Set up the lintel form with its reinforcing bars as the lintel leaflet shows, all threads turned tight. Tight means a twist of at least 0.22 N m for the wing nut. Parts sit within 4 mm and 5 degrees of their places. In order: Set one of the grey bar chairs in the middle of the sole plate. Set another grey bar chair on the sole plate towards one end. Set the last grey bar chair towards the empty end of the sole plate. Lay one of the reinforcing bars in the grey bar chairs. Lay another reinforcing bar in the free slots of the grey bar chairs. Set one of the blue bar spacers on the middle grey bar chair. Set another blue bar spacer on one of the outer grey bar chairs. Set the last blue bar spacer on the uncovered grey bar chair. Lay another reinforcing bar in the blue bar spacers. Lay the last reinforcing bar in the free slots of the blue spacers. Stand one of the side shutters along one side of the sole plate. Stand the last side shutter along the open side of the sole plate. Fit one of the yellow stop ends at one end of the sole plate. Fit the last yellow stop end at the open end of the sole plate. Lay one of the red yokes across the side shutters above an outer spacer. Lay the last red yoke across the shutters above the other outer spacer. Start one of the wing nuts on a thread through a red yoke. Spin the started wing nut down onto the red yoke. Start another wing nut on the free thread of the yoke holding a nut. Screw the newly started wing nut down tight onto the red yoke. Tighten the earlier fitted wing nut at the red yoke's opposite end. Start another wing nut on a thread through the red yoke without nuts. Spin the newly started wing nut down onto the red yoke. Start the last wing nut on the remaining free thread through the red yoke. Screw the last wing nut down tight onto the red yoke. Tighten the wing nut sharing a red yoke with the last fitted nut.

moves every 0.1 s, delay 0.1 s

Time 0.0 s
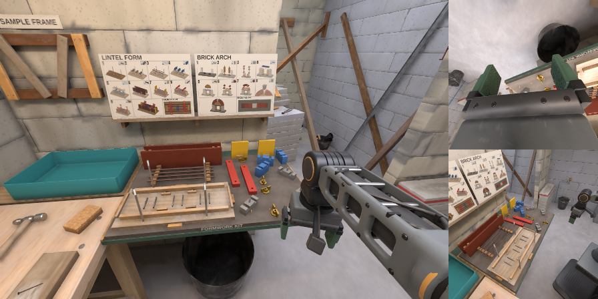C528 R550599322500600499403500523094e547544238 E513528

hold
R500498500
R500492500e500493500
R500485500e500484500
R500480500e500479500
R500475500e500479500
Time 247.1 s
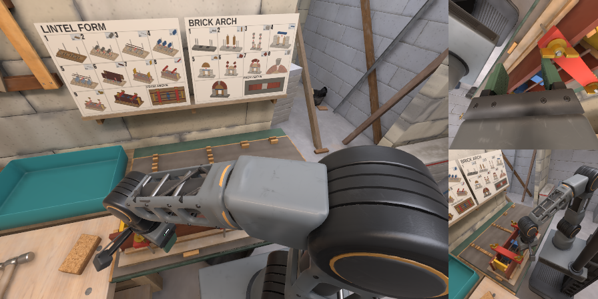C544 R458622293500600501412500547061e531538268 E488544

R467501486
R469501506
R473501520
R486500527
R499500526
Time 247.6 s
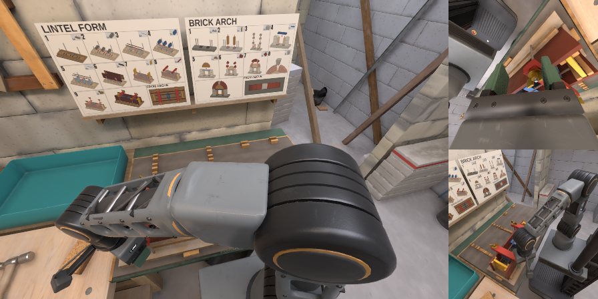C544 R442623290501600501412500547061e517539271 E488544

R507499519
R507500512500496500500
R504504506500478500500
R502507502500463500500
R500505500500473500500
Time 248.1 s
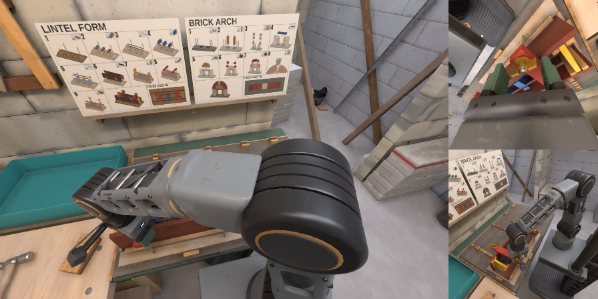C544 R444624298500600500404500526061e517540272 E488544

R500502500500490500500
hold
hold
R500500499500496500500
R500500499500492500460
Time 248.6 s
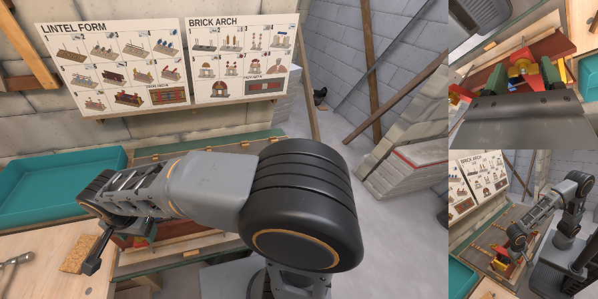C544 R444625298500600500400500509061e517540273 E488544

R500500500500494500460
R500500501500498500460
hold
R500500500500500500460
R500499500500500500460
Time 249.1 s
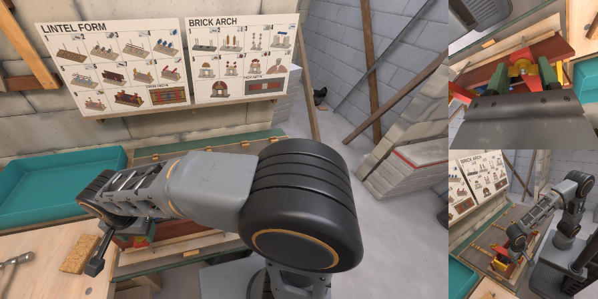C544 R444625298500600500400500502051e517540273 E488544

R500499500500503500490
R500500500500523500490
R500500500500544500490
R500500500500552500500
R500500500500552500500
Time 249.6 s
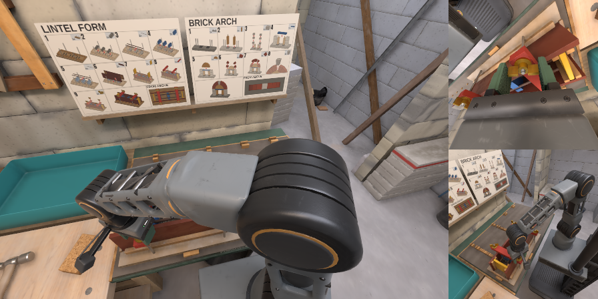C544 R444625298501600500406500535051e517540273 E488544

R500500500500542500500
R500500500500531500500
R500500500500525501500
R500500500500521501500
R500500500500514500500
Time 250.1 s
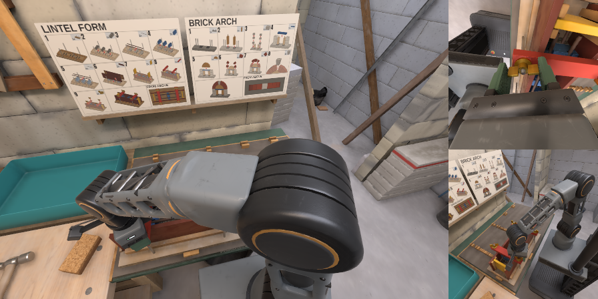C544 R444625298500600500451500587051e517540273 E488544

hold
hold
R500500500500503500511
hold
hold
hold
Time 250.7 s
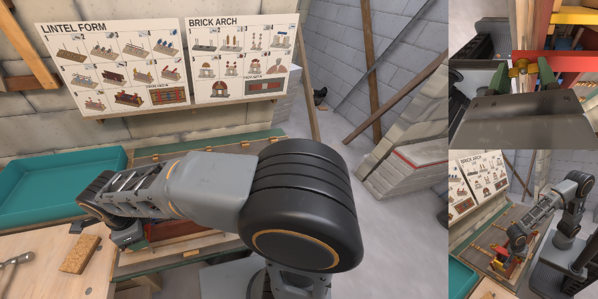C544 R444625298501600501461500592051e517540273 E488544

hold
hold
hold
hold
R500490500
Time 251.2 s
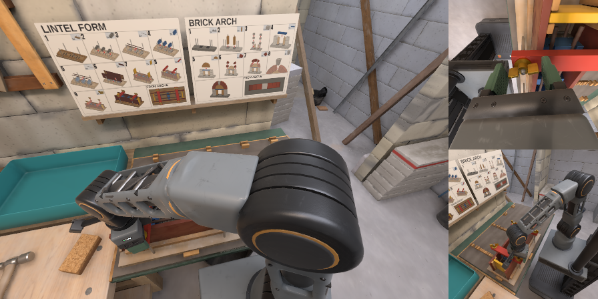C544 R444625298500600501463500593062e517540273 E488544

R500480502500499500500
R498478511500496500500
R494481523500491500503
R490489540500484500500
R488496553500479500500
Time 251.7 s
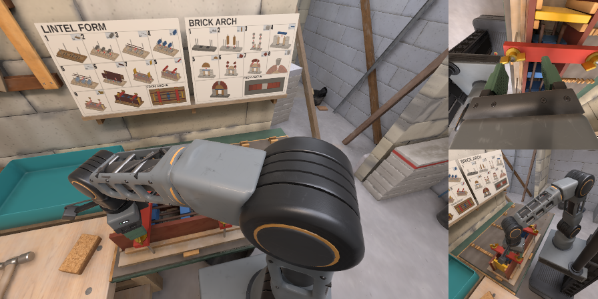C544 R442616308500600500450500587062e516540275 E488544

R487500559500477500500
R487501559500477500500
R489502552501479500500
R491504544501482500500
R494507529501488500500
